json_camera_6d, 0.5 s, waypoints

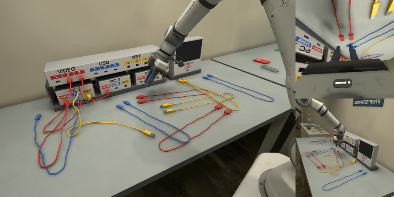R -1 -73 734, -48 78 39, 14 51 -85, 28. Camera 412, -5 -85 -53
{"arm": {"position": [-0.001, -0.073, 0.734], "rotation": [0.864, 0.356, 0.355, 0.137, 0.513, -0.848], "gripper": 0.028}}

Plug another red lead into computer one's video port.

{"arm": {"position": [0.000, -0.062, 0.749], "rotation": [0.862, 0.344, 0.372, 0.157, 0.517, -0.841], "gripper": 0.028}}
